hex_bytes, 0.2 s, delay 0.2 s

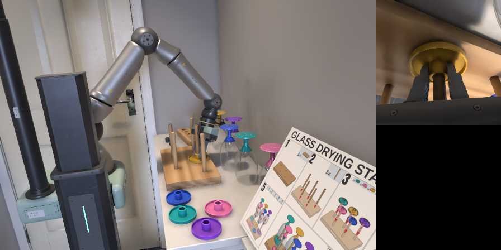R 12 435 1041, -33 91 -27, 63 0 -78, 24. Base. Camera 489, -2 28 96, 100 8 0

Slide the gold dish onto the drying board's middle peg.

8057FF80C8047F98009E6800800800
